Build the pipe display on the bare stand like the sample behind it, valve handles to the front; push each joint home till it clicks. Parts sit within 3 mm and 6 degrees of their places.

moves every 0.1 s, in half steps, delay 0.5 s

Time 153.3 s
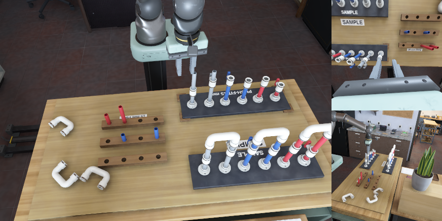C553 R507638389500600500402500480030e492558476

R423544458499490502500
R435566464500490500500
R444582469500490500500
R449590472500490500500e491534450
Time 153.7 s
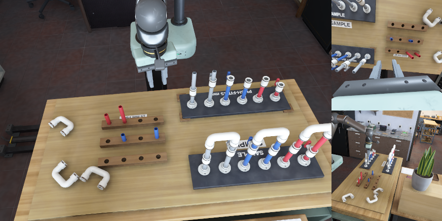C553 R485639378501600500404501472030e488562467

R450592475499490502500
R452594476499490502500
R457586479498490499500
R468572483498492499500
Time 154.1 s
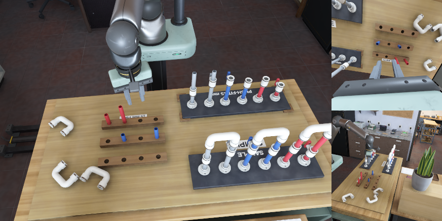C553 R470652370500600500407500464030e484568456

R479552488
R491532495
R496516498
hold
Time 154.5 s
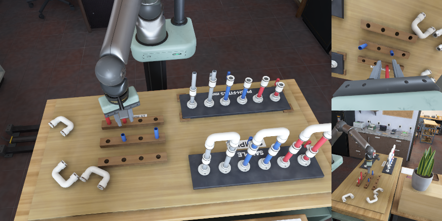C553 R459672365500600500410500457030e480576445

hold
R500500500500498500500
hold
R500500500
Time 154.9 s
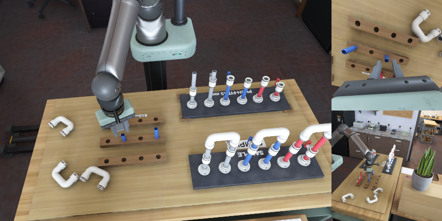C553 R456681364500600500410500455030e478580441

hold
hold
R500508500
R501520503
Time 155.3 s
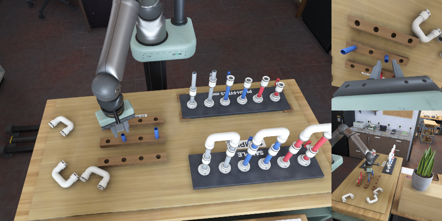C553 R456681363500600500411500455030e478580441

R501534503
R500540500
R500534500
R500522500
R500510500
hold
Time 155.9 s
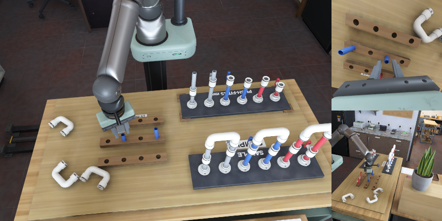C553 R456685364500600500411500455030e478581439

hold
R500498500500500500470
hold
R500500500
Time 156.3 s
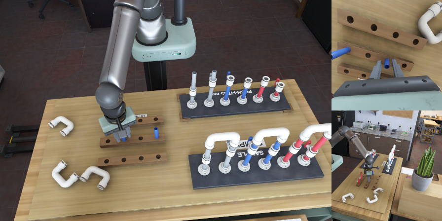C553 R456690364500600500411500455030e478584437

hold
hold
hold
R500488500
R502474501
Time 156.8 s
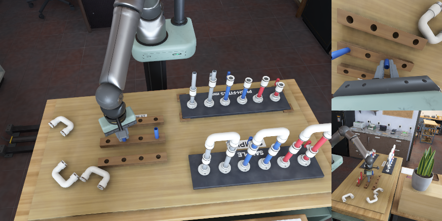C553 R456690364500600500411500455013e478584438

R504452500
R511434501
R530428503500496500500
R550434505502494501500
R574448506502492501500
R591460509500492500500e541482525
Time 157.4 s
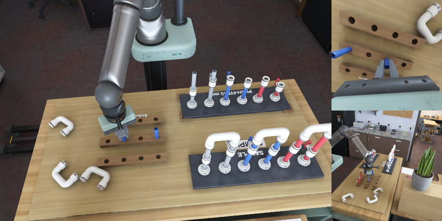C553 R456686364500600500411500455013e478581440

R602468510500490500500
R606470510501490498500
R607470508501490498500
R603470511500490500500
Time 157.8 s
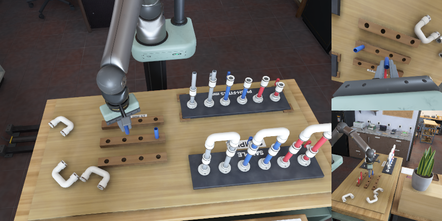C553 R465671364500600500412500452013e482575446

R601472519500488500500
R597472528500488500500
R592472541500490500500
R587474554500490500500
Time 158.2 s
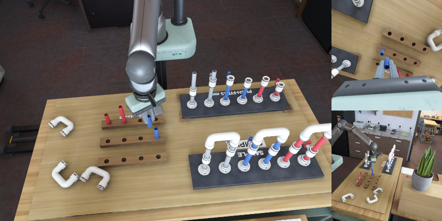C553 R487664366500600500416500446013e491572451

R584474564501490498500
R582476567501490498500
R580476567500488500500
R582474567500488500500
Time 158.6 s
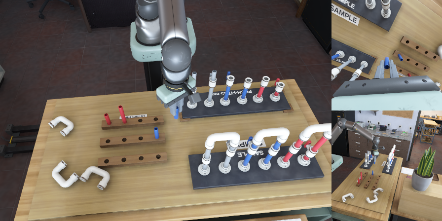C553 R506659370500600500420500439013e496571455

R582474567500490500500
R580476567502490501500
R573484563502490501500
R562492552501492498500
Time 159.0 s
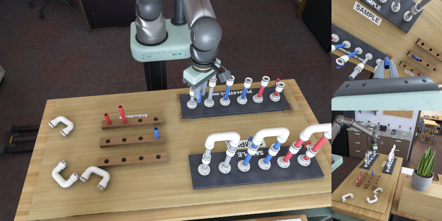C553 R528652385500600500426500433013e501564467

R547502539501494498500
R529512523
R513518509e513502505
R504514502e510502503
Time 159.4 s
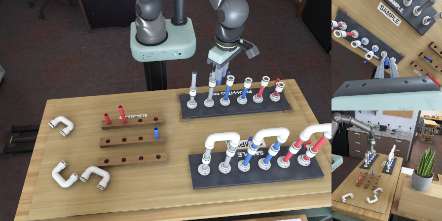C553 R545647399499600500432500427013e503562475

R500508500
hold
hold
hold
